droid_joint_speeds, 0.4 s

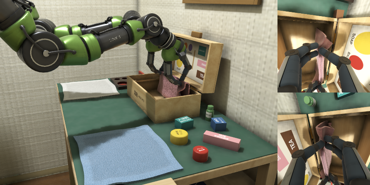R joints -15 27 76 -16 -49 -161, 740 -81 120, 27 0 -96, -96 -1 -27, 0, tips 0 -6 141, 12 9 145, -12 10 145. L joints -14 28 75 -16 -48 -161, 746 84 122, 27 0 -96, 96 0 27, 0, tips 0 -4 141, 12 -21 145, -12 -20 145. Torso joints 634. Base. Camera 299 -868 397, 32 89 -34, 94 -34 0

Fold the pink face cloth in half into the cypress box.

[0.00, 0.00, -0.01, 0.06, -0.12, -0.03, 1.00, 0.000, 0.000, 0.000, 0.000, 0.000, 0.000, 0.000, 0.000, 0.000, 0.00, -0.01, -0.01, 0.05, -0.12, -0.03, 1.00, 0.000, 0.000, 0.000, 0.000, 0.000, 0.000, 0.000, 0.000, 0.000, 0.000, 0.000, 0.000, 0.000]
